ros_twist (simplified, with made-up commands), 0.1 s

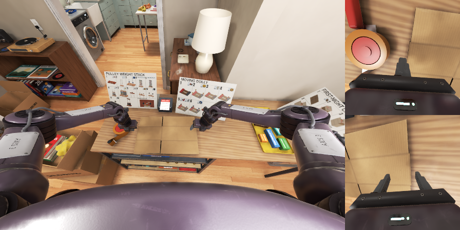R 530 -170 82, 14 20 -97, -1 -98 -21, 70. L 536 295 63, 15 0 -99, 2 -100 1, 0. Base. Head 0 54. Camera 132 3 811, 58 0 -81, 0 -100 0

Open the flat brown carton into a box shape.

right_twist: {linear: {x: 0.002, y: 0.004, z: -0.014}, angular: {x: 0.00, y: 0.00, z: 0.00}}
right_gripper: {position: 0.070}
left_twist: {linear: {x: -0.001, y: 0.006, z: 0.000}, angular: {x: 0.01, y: 0.05, z: -0.05}}
left_gripper: {position: 0.000}
cmd_vel: {linear: {x: 0.000, y: 0.000}, angular: {z: 0.00}}
head: {pan: 0.00, tilt: 0.00}
